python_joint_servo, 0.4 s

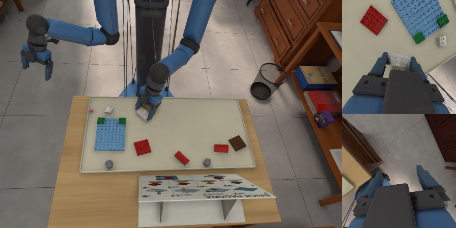R joints 57 -8 133 0 -105 -34, 267 -507 137, 19 -30 -94, -42 -89 19, 94. L joints -33 4 109 5 -93 -12, 443 -43 77, 24 -26 -94, -73 -69 1, 63. Torso joints 691. Base. Camera 986 -70 949, -52 14 -84, 8 99 12
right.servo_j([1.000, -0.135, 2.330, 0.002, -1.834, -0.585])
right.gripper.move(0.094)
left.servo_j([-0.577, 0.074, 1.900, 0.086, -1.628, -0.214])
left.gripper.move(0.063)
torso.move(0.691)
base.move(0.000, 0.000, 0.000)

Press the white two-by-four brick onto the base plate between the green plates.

left.servo_j([-0.657, 0.279, 1.634, 0.195, -1.627, -0.609])
left.gripper.move(0.053)
